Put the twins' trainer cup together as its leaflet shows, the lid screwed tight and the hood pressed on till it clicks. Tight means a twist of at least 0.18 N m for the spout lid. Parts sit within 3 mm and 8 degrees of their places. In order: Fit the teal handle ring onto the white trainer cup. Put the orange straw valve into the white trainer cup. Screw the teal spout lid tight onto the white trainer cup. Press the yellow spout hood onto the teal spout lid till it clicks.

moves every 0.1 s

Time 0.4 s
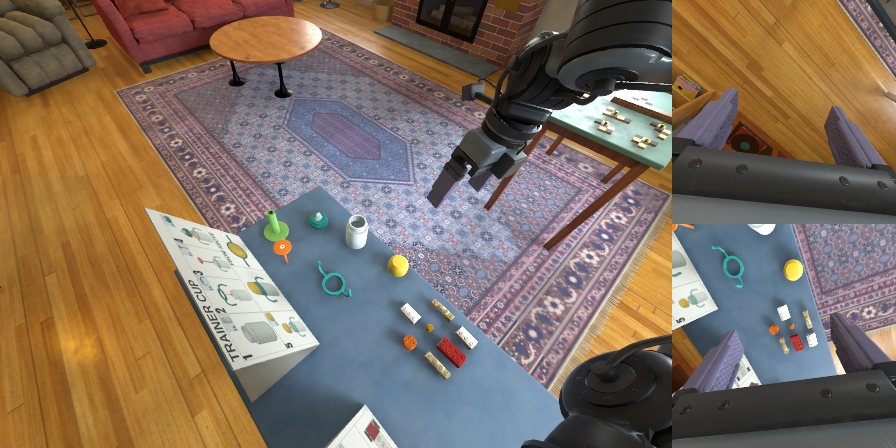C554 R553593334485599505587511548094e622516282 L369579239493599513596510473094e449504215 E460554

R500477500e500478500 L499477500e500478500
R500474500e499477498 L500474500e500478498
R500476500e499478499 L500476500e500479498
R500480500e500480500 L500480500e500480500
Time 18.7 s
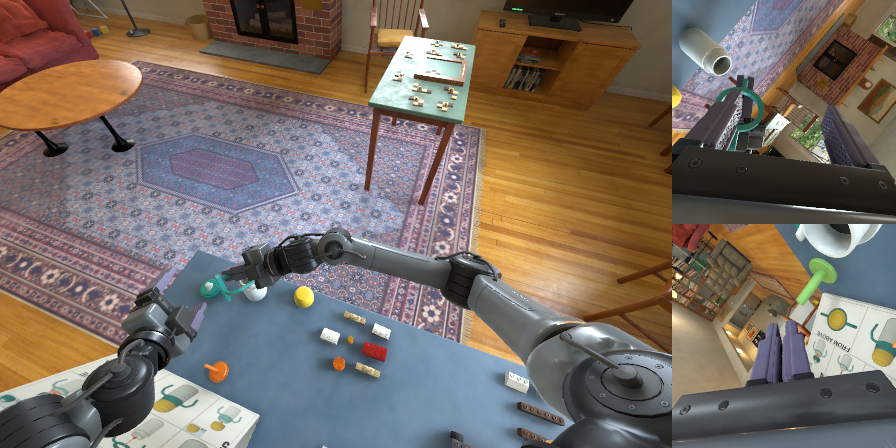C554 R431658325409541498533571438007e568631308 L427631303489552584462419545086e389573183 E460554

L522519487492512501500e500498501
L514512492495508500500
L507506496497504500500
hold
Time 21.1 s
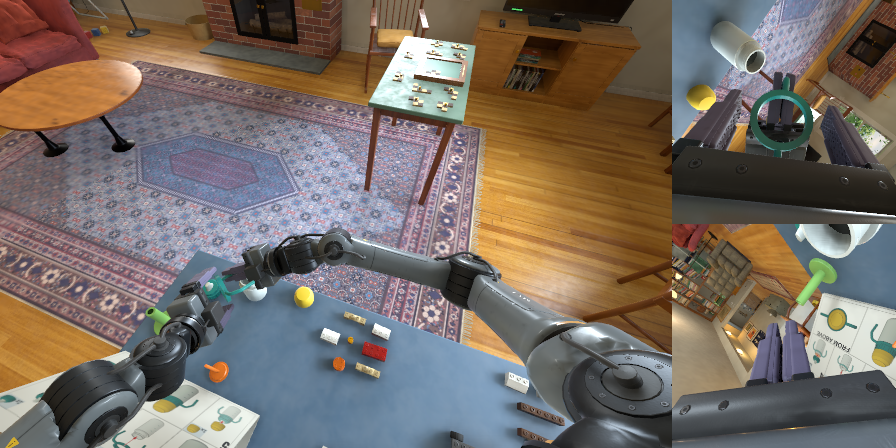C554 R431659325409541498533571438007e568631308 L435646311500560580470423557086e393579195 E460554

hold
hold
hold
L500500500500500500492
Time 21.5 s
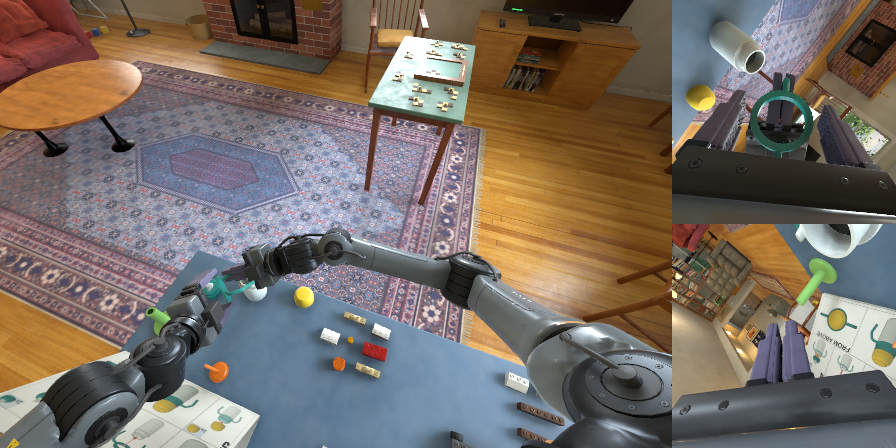C554 R431659325409541498533571438007e568631308 L435646311500559581470423556078e393579195 E460554

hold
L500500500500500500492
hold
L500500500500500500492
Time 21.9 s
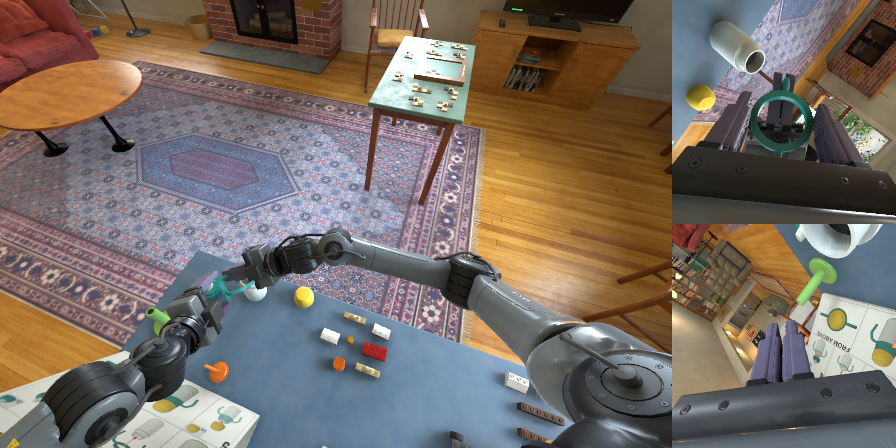C554 R431659325409541498533571438007e568631308 L435646311500559581470423556066e393579195 E460554

hold
hold
hold
hold
R500500500500500500535
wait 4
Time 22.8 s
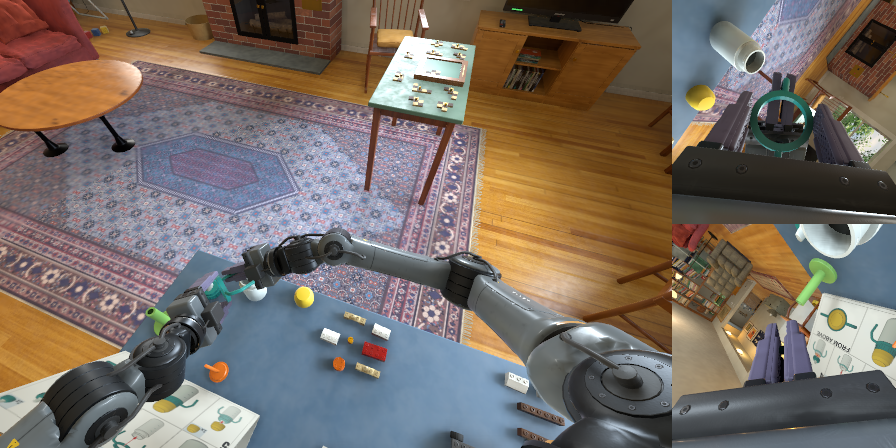C554 R431659325409541498533571438016e568631308 L435646311500559581470423556065e393579195 E460554

hold
hold
hold
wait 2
R505498500
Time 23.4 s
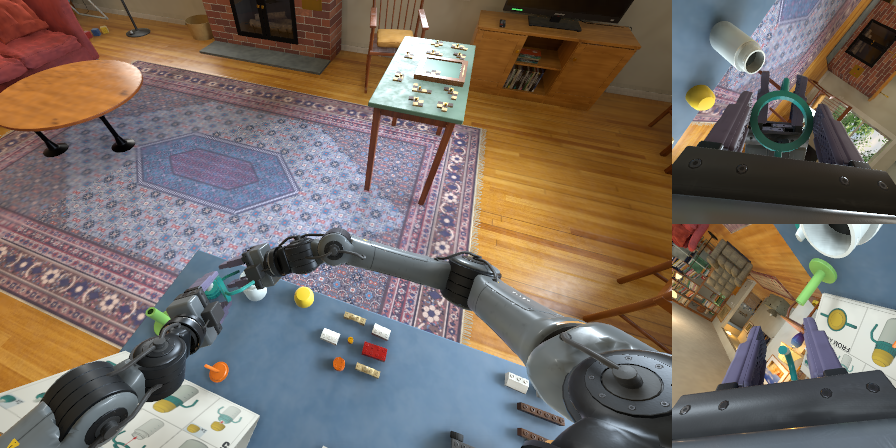C554 R431659325409541498533571438042e568631308 L435646311500559581470423556065e393579195 E460554

R511495501
R520494503502499498500
R528494505506498496500 L500500501499501501500
R534497511514495493500 L501501504498503505500
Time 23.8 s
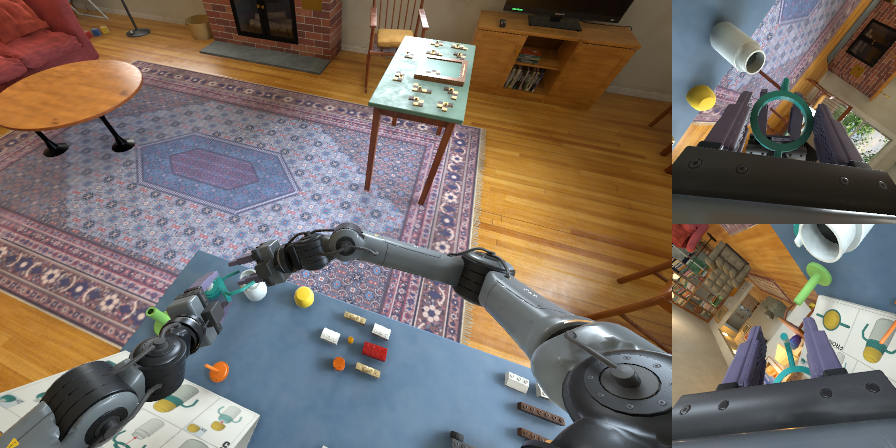C554 R439656326410543498536573442042e575628310 L434646311500560580471423557065e393579195 E460554

R537503518523491488500 L502502508497506511500
R539511523532488482500 L502504515495510521500e512483530
R541517525539485478500 L502506522492514530500
R544518523542484477500 L503508526490518538500
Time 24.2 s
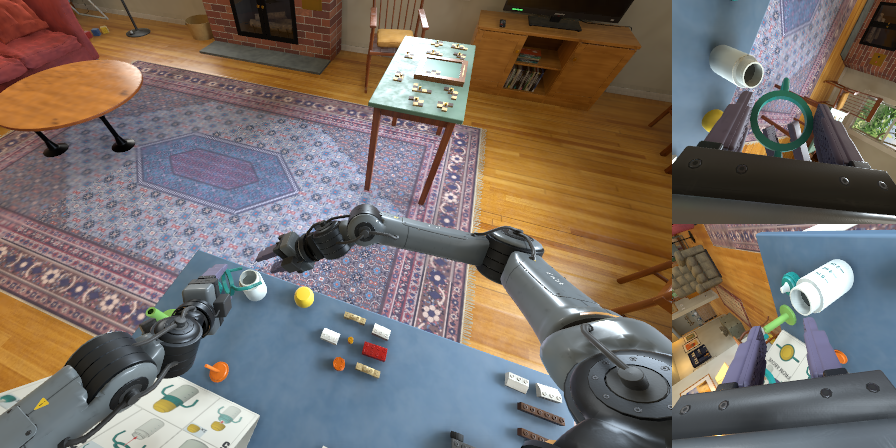C554 R454659334420560506558579478042e585617317 L435647316495564577497423564065e398572207 E460554

R546517518543484476500 L504511528488521543500
R548515509543484476500 L503514529488522545500e545482557
R547510503542485477500 L502516527489521544500e550486552
R543507497538486479500 L502516522490519540500
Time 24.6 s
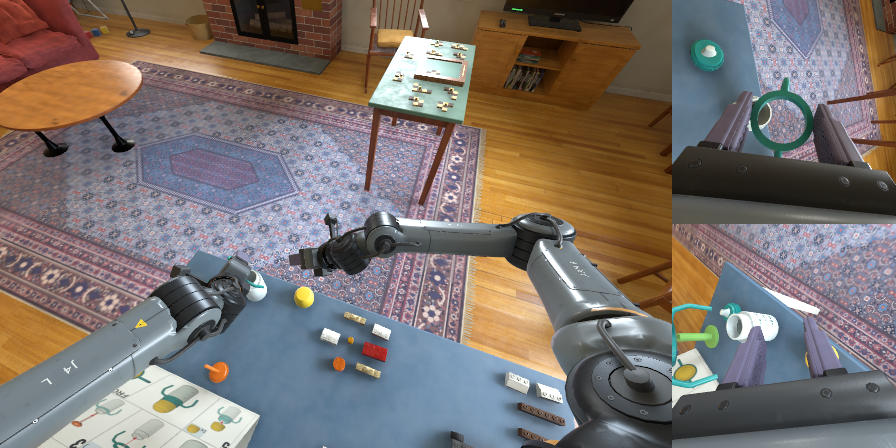C554 R477666341442572538580540545042e595609318 L436654330472566570566460564065e416565231 E460554

R536505493533488482500 L502515517491516534500
R525503493524491487500 L500512512493512525500e527508521
R516501495515495491500 L500509507496508516500e512512510
R507500498508498496500 L499505503498504508500e504508504
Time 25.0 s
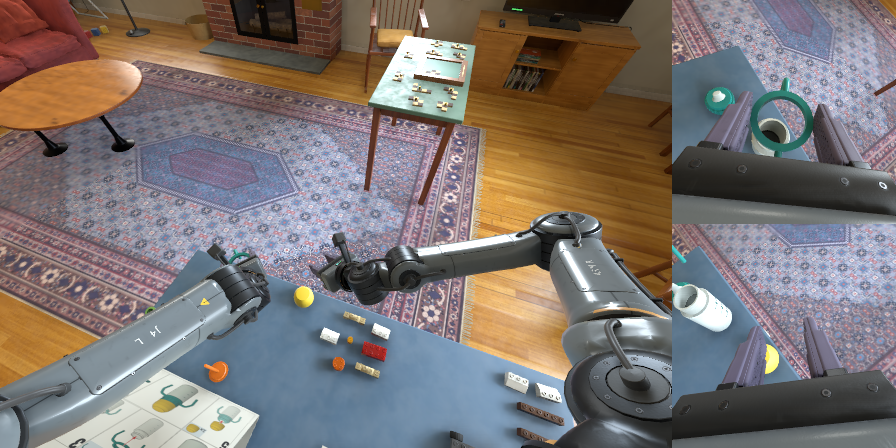C554 R489667338450565557576502565042e603605316 L437659335460560569586498551065e428567240 E460554

R501500499503499499500 Le501502500
hold
hold
hold
hold
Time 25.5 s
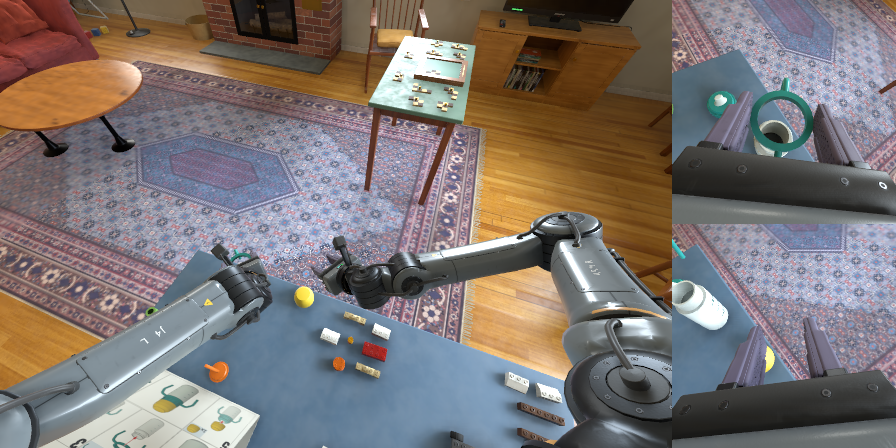C554 R490668338450564558576500565042e603605316 L437659336460560569586500550065e428568240 E460554

R500500500
L501501499
hold
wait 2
L500504500e498506498
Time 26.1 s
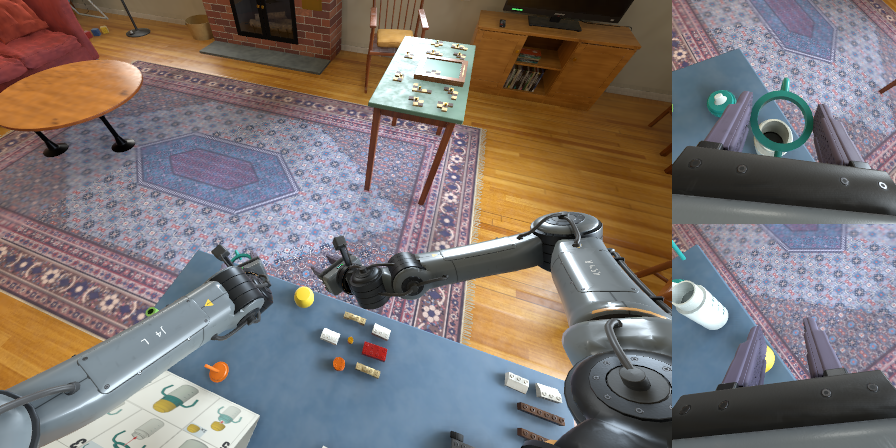C554 R490668338450564558576500565042e603605316 L437660335460560569586500550065e428568240 E460554

L500510500e497512499
L499518499e497518498
L499524499500500499500e499521498
L500527500e499524498
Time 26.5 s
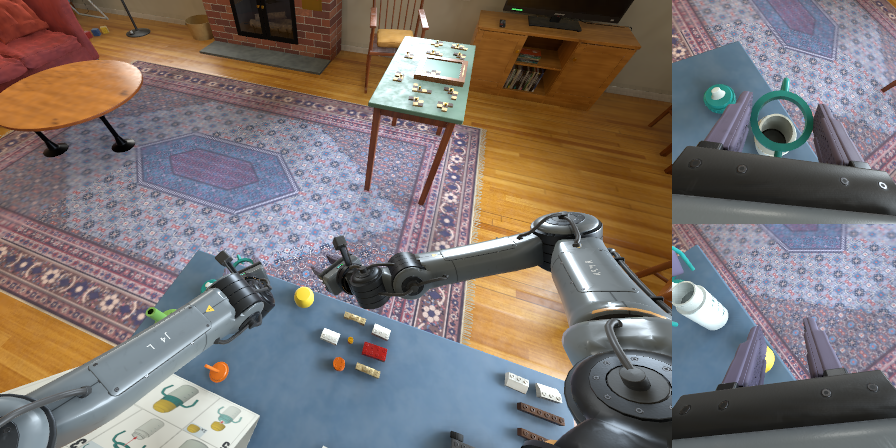C554 R490668338450564558576500565042e603605316 L437667335460560569586499551065e427575240 E460554

L501527500e500524498
L500523499500500500500e501520498
L500518500
L500514500
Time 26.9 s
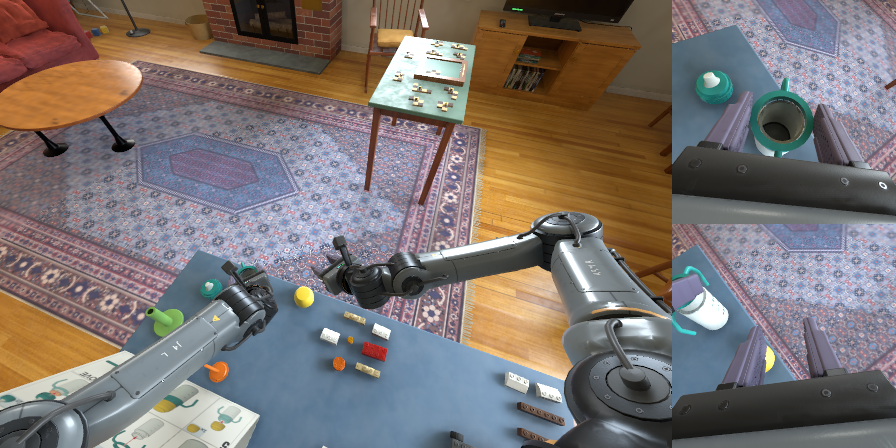C554 R490668338450564558576500565042e603605316 L437677335460560569586499551065e428584239 E460554

L501512500e502512499
L500508500e499512497
L499505499e498508497
L499502500e498503498
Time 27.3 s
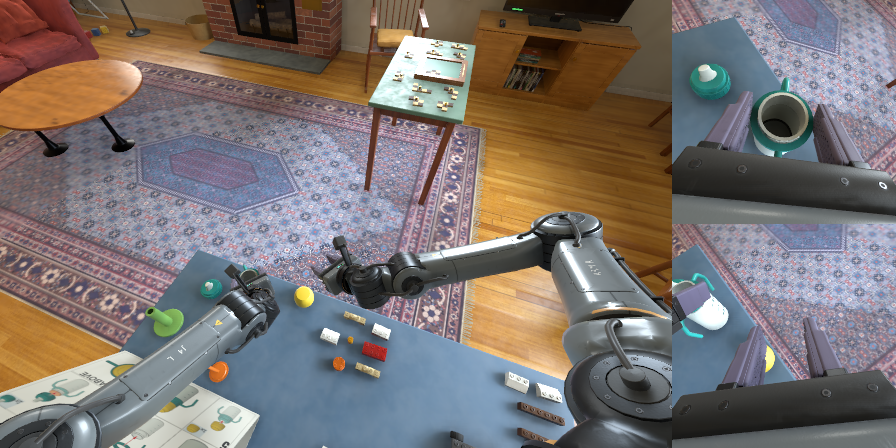C554 R490667338450564558576500565042e603605316 L437681335460561569586499551065e428588238 E460554

hold
hold
hold
L500500500500500500521
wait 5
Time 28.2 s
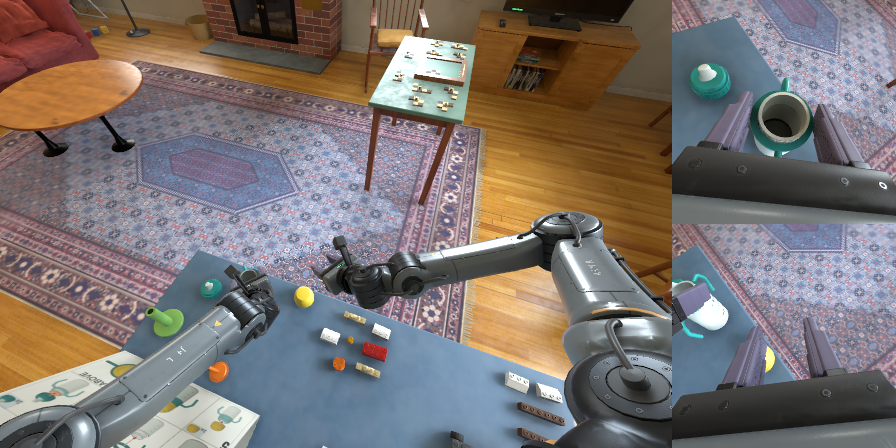C554 R490667338450564558576500565042e603605316 L437681335460561569586499550065e428589238 E460554

hold
hold
hold
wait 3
L501497497
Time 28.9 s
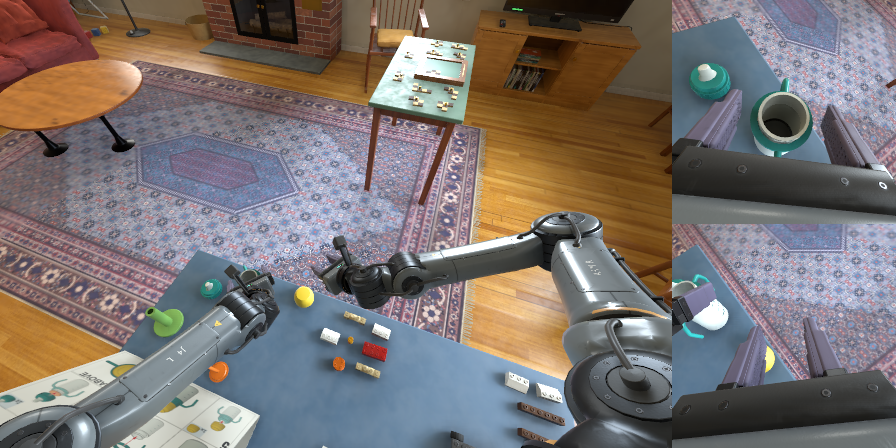C554 R490667338450564558576500565042e603605316 L437681335460561569586499550086e428589238 E460554

R499500499500500500492 L503492494
R494502496500499500500 L504487491
R488504491500497500500 L505482487
R479506484500495500500 L501474483
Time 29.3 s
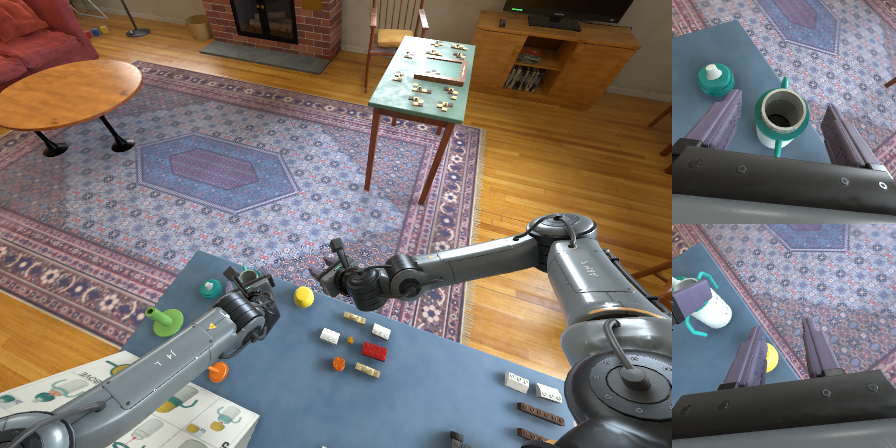C554 R487668336449564557574500567033e601607316 L439676331460560569586499550086e424585236 E460554

R472509478500494500500 L497469480499501500500
R464512471500492500500 L490465479
R459512466500491500500 L484462478499501500500
R458511463500491500500e463518500 L480460477499502500500e474468476
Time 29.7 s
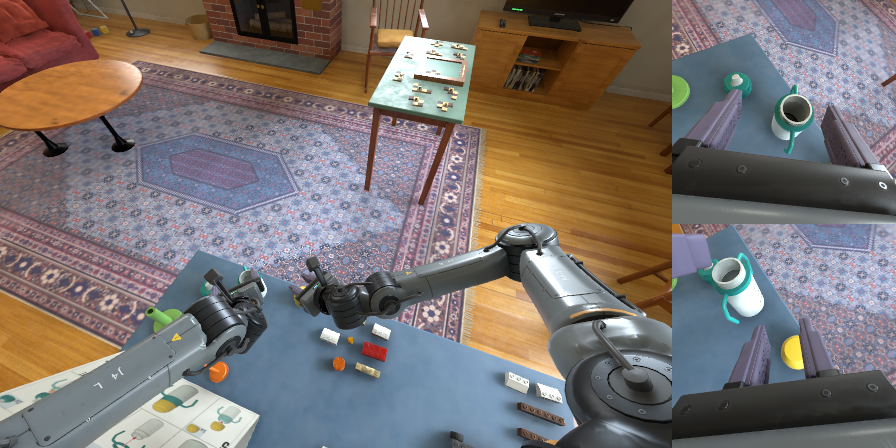C554 R475672326444564552567500574034e589616316 L436663323461561569587499549086e413574229 E460554

R460509462500491500500 L479459477e476467473
R461508460500490500500 L479459477499501499500e477469470
R462508459500490500500 L479460477498502499500
R463506458500490500500 L479460476
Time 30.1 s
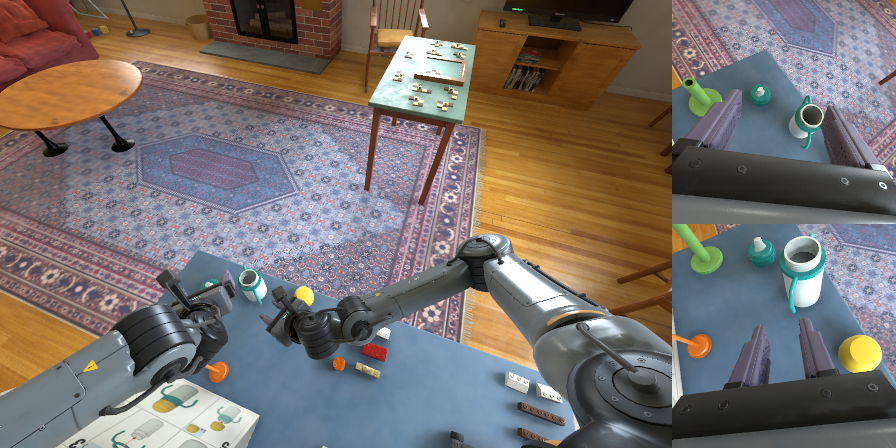C554 R455677306436564542555499584034e573623315 L426642311464562569589500546086e403560216 E460554

R464505457500490501500 L480459475499501500500
R465504456500490500500 L481460474499502499500
R466503456499491500500 L481462474498502499500e487475459
R470502459499492500500 L484466477
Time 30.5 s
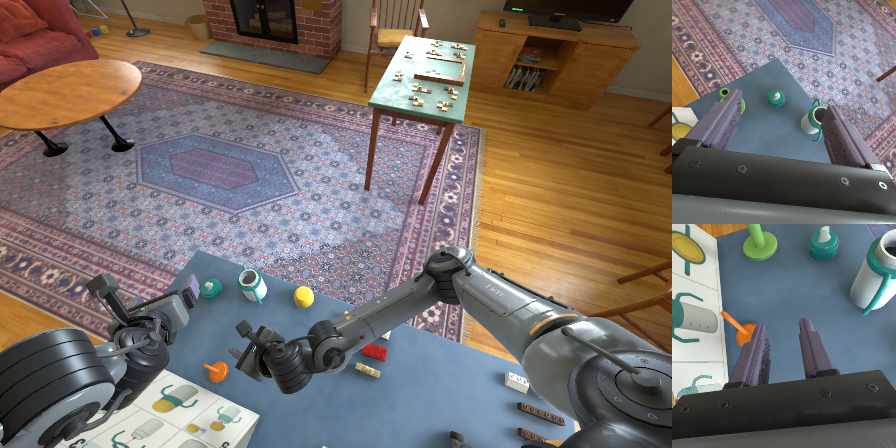C554 R441678290431564533543499590034e557628310 L419627301466564569590499544086e396550198 E460554

R476502466500493500500 L488472481499501500500
R484501476500494500500 L492481486
R490500484500496500500 L494487491
R495500493 L497494497
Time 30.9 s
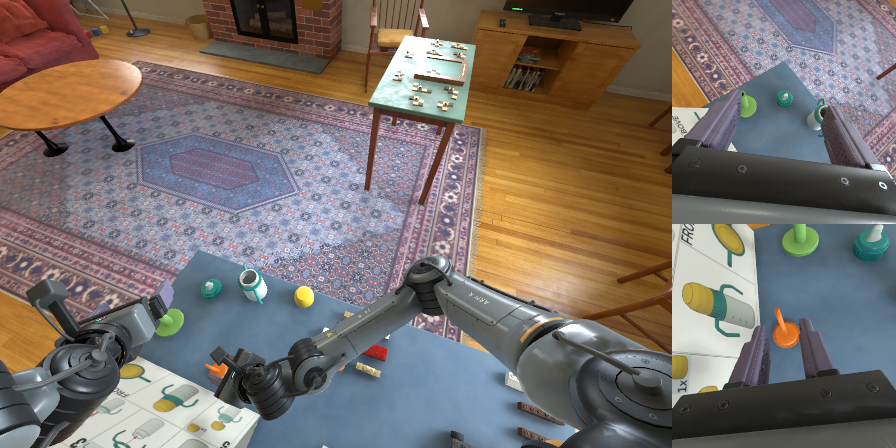C554 R431679276428564526534500594034e548630306 L414616293467564569590500543086e394545188 E460554

hold
L500500500
hold
hold
R497504501
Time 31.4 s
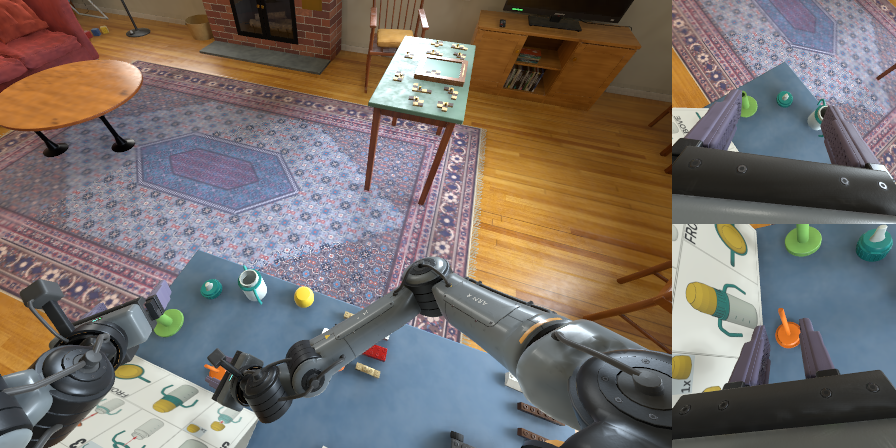C554 R431679275428564526534500594034e548630306 L414615293467564569590500543086e394545188 E460554

R494510502
R489516504
R485520505
R484520505
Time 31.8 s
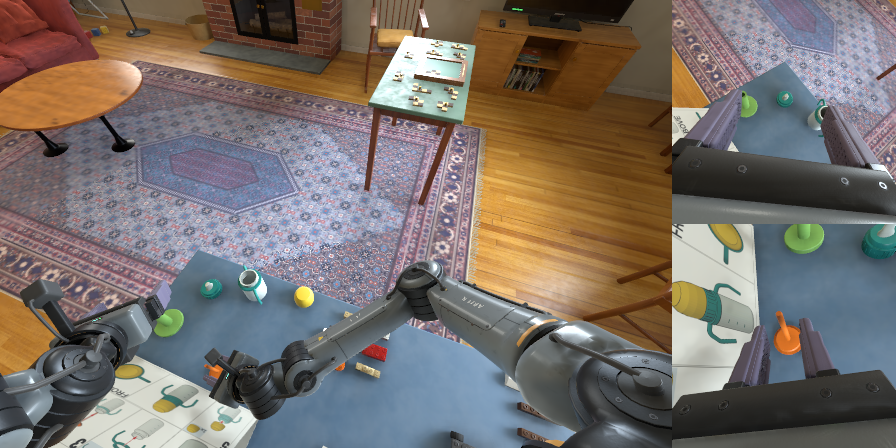C554 R427684276428564526534500594034e544631304 L414615293467564569590500543086e394545188 E460554

R486517505
R490512504
R493507502
R497503501
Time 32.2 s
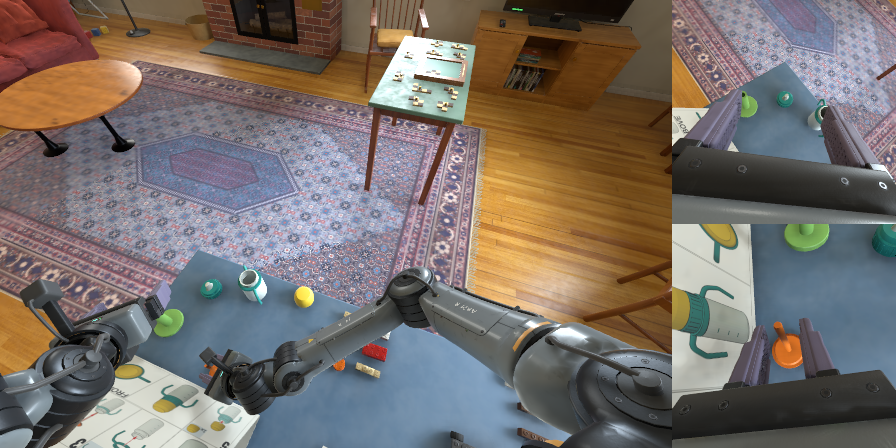C554 R421691278428564526534500594034e540632301 L413615293467564569590500543086e394545188 E460554

hold
R500500501500500500493
hold
hold
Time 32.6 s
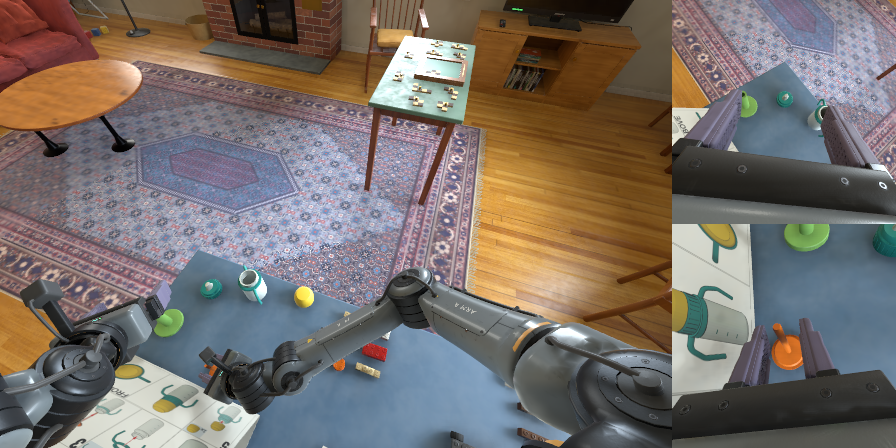C554 R421692278428564526534500594034e540632301 L414615293467564569590500543086e394545188 E460554

hold
R500500500500500500493
hold
R500500500500500500493
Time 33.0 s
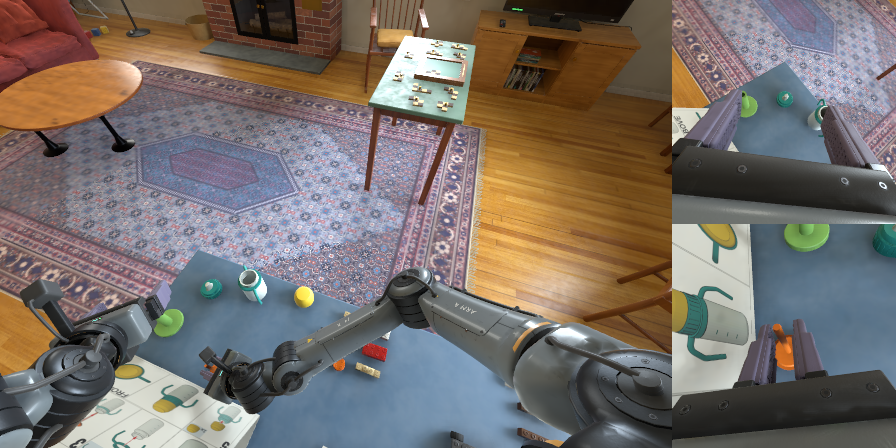C554 R421691278428564526534500594022e540632301 L413615293467564569590500543086e394545188 E460554

hold
R500500500500500500494
hold
R500500500500500500497
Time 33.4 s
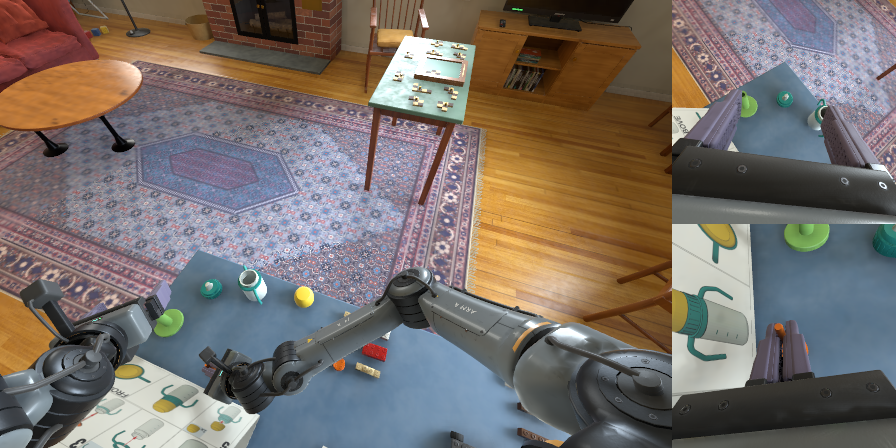C554 R421691278428564526534500594007e540632301 L413615293467564569590500543086e394545188 E460554

hold
hold
hold
R500496500 L501503500501498495492
R500492500499500501504 L503507499502494488500
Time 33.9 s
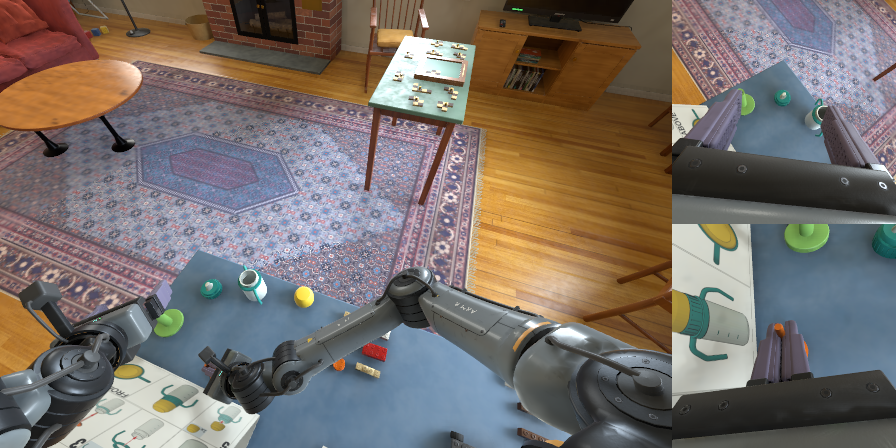C554 R421690278428564526534500594006e540632301 L414616293469566569589495546086e394546187 E460554

R502486504496502502500e510502502 L504512498504489478500
R504480508491504504500 L507517498506484470500
R507474514484508507500 L509521497508481462496e491525483
R509468520478511509500 L510523497509478457500e490529475
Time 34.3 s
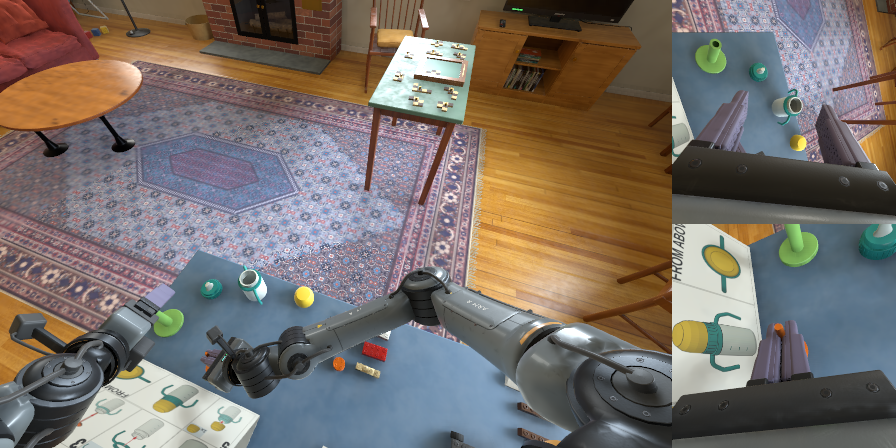C554 R422682282426563522540515591006e547633302 L417623292482570569567457561074e391554182 E460554

R511465526472514512500 L510523497509477455500e491535474
R513464530468516515500 L510523498509477455500e493537474
R514464532466517515500 L510522498509477454500e495536473
R514463533465517515500 L509521498509478455500e499533475
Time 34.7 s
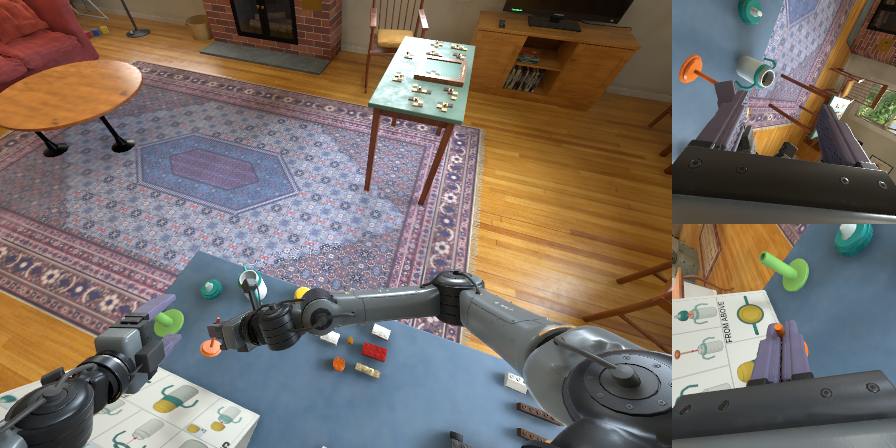C554 R429665296416554511550567555006e562636302 L421634291506563577490423563074e388569171 E460554

R513463533465517516500 L507518498508480460500e501533478
R513463533467517515500 L506514498507482466500e502528482
R512468529471515513500 L504511498505487476500e502519488
R510473525475512511500 L502508499504492485500e502513494
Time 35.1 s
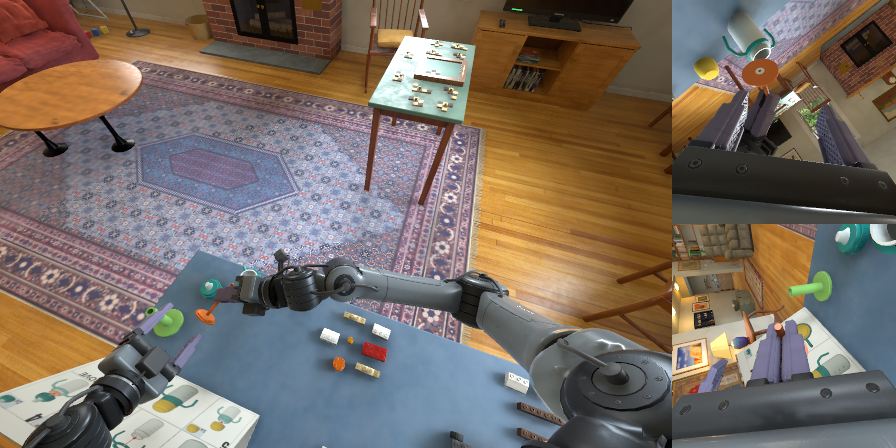C554 R434649310409540510541591505006e572637301 L424640290512551585443433548074e388581163 E460554

R507480518482509508500 L501503500502496492500
R504487511488506505500 L500501500
R502495505494503503500
hold
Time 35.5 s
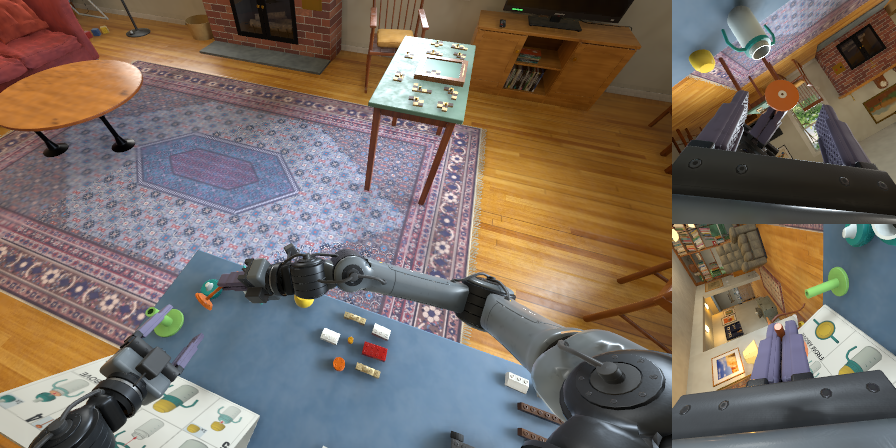C554 R436645314407535511534593488006e575638300 L424640290513550586439436546074e389582163 E460554

hold
hold
L501502505
L502505510
L503509516500501500500
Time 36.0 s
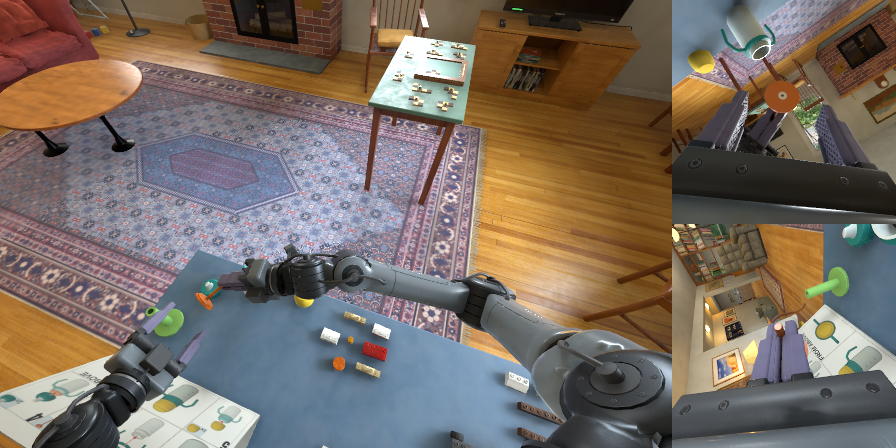C554 R436645314407535511534593488006e575638300 L424642292513550586439435546074e389583165 E460554

L504512521
L503513522
L503511519
L502508513
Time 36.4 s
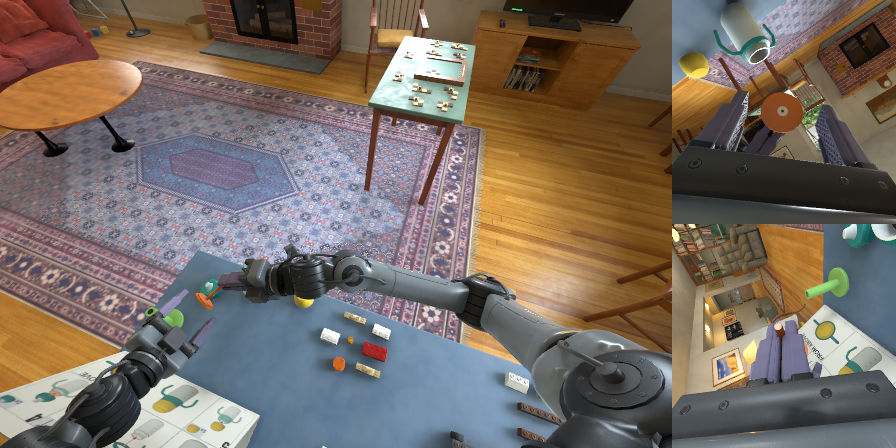C554 R436645314407535511534593488006e575638300 L426647301514550586440436547074e389587175 E460554

L501505508
hold
hold
L500500500500500500493
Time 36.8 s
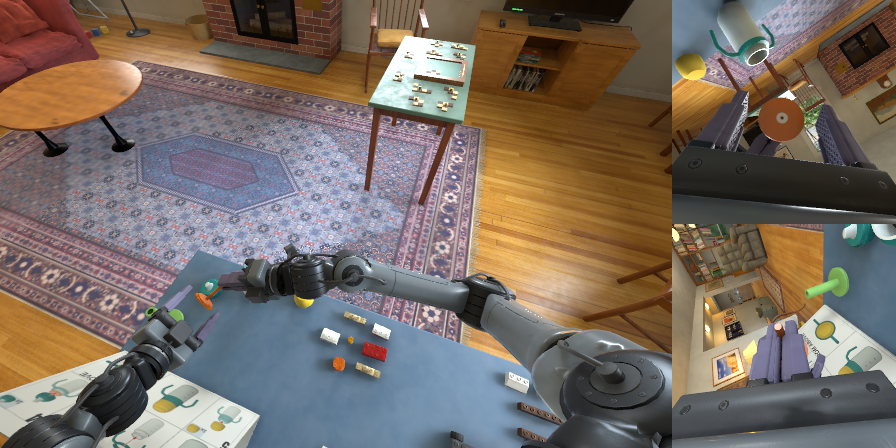C554 R436645314407535511534593488006e575638300 L426648303514550586440435547074e390588177 E460554

hold
L501500500
hold
hold
L500500500500500500493
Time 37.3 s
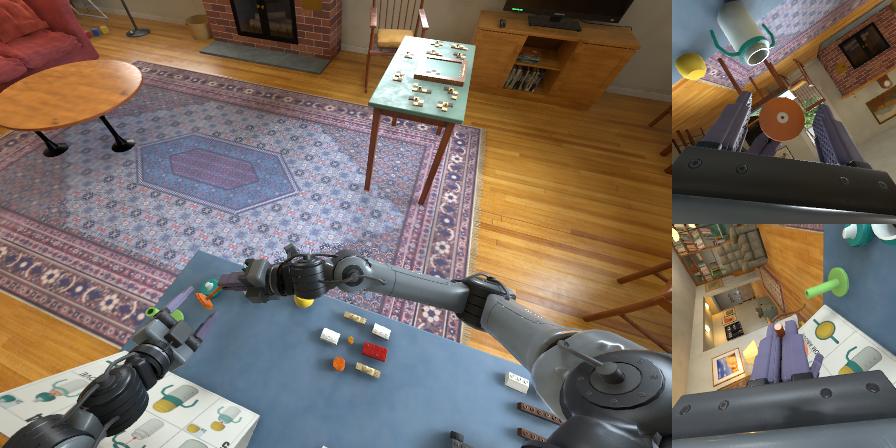C554 R436645314407535511534593488006e575638300 L426648303514550586440435547067e390588177 E460554

hold
L500500500500500500493
hold
L500500500500500500493
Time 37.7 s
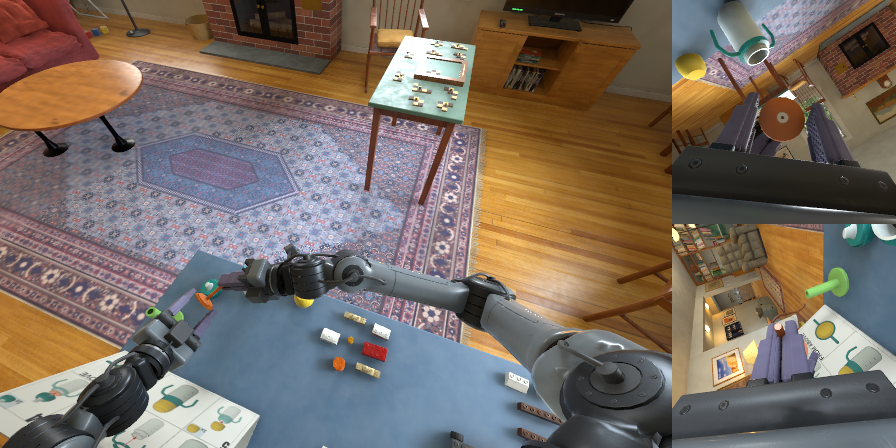C554 R436645314407535511534593488006e575638300 L426648303514550586440435547053e390588177 E460554

hold
L500500500500500500493
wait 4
R500500500500500500526
hold
hold
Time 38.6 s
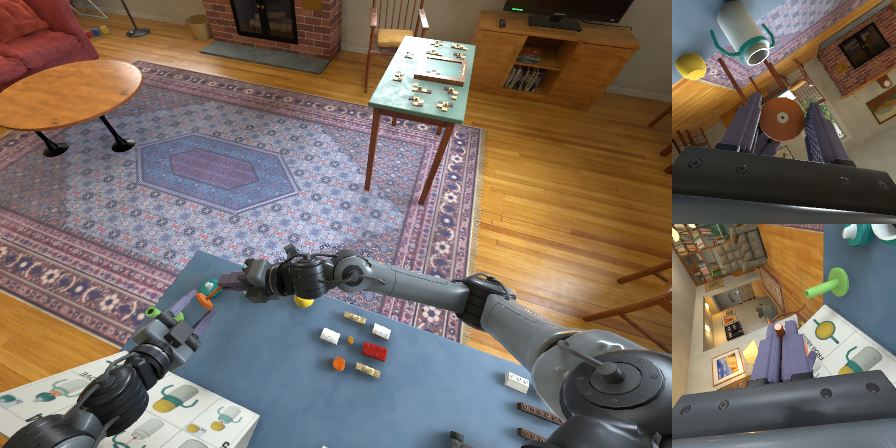C554 R436645314407535511534593488006e575638300 L426648303514550586440435547048e390588177 E460554

hold
hold
hold
hold
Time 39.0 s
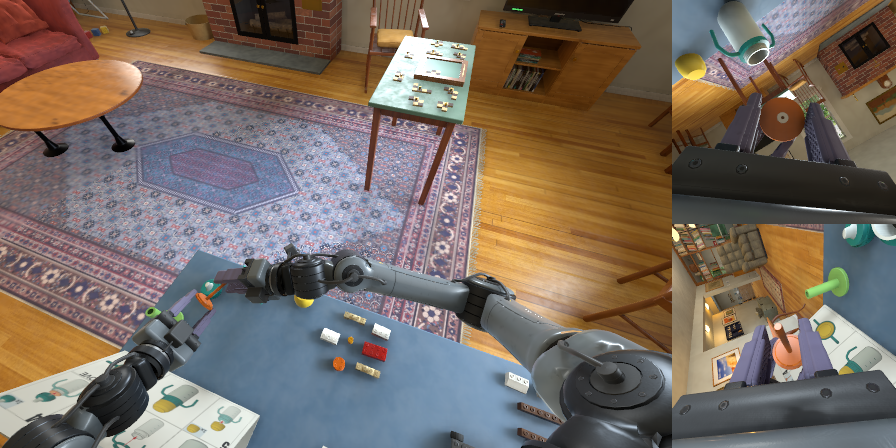C554 R436645314407535511534593488032e575638300 L426648303514550586440435547048e390588177 E460554

hold
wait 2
R504498500
R510496500
R517496502503499497500
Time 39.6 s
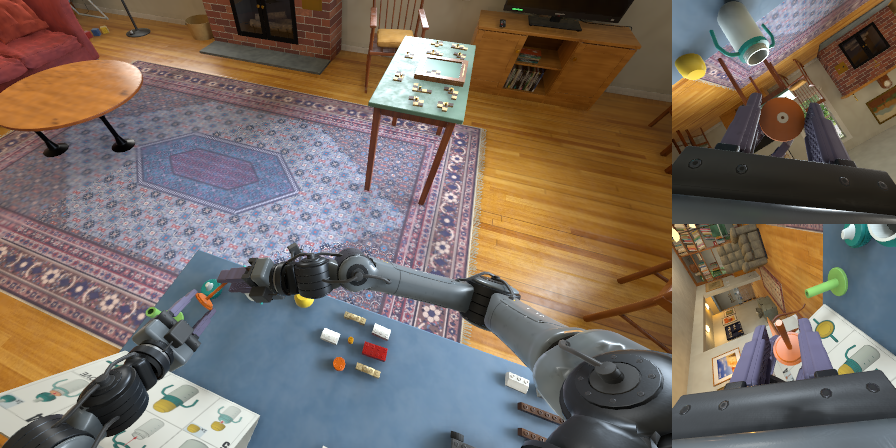C554 R439644314407536511534593489032e577637300 L426648303514550586440435547048e390588177 E460554

R523496506507498494500 L500500500500500501500
R528499515512498491500 L501500503500502505500
R532505523518497486500 L503501506499506510500
R532513530523495481500 L505502511498510517500e501489520
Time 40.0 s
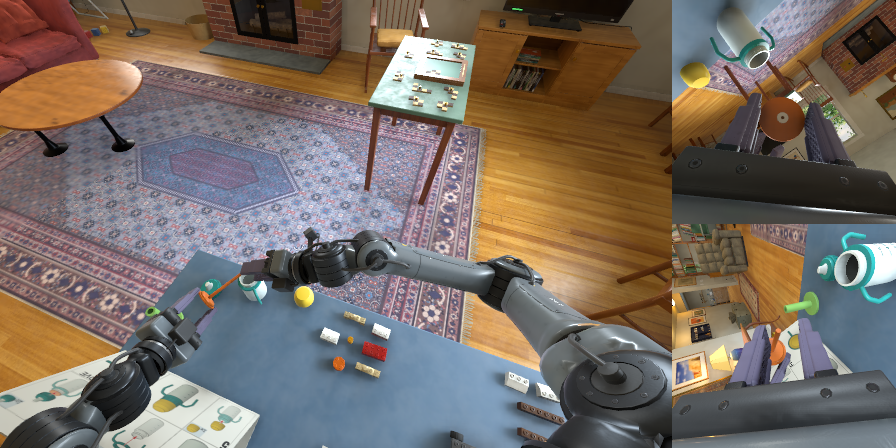C554 R452645322414548517550586511032e586630306 L427649305513552584450430551048e390587179 E460554

R531519536527494478500 L505502516498513525500e502484527
R530525538529494477500 L506502520498517533500e505483534
R530528537530494476500 L509503522497520538500e509480541
R529530536530494476500 L509503523496521540500e513476545
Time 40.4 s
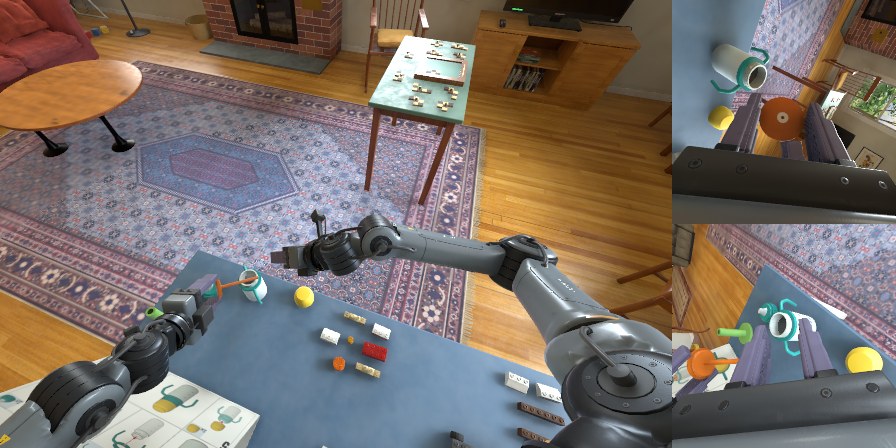C554 R465656338432564535572550548032e590620313 L430650314507561579506420560048e392580194 E460554

R528528536528495477500 L508502524497521541500
R525525532525496479500 L508502524497521541500
R521520525521496483500 L509501524497521541500
R515514518515497488500 L509501525497521541500e529477545
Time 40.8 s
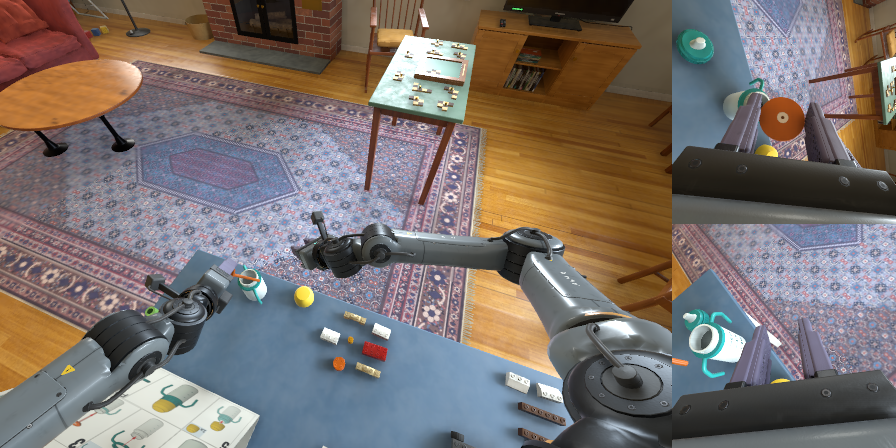C554 R475666351448566554577508564032e592617315 L434650325492564576569448551048e401570213 E460554

R509509512510498492500 L509501524497521540500e532477542
R504504506505499496500 L507500521497518535500
L506501517497514528500
L504500512498510520500
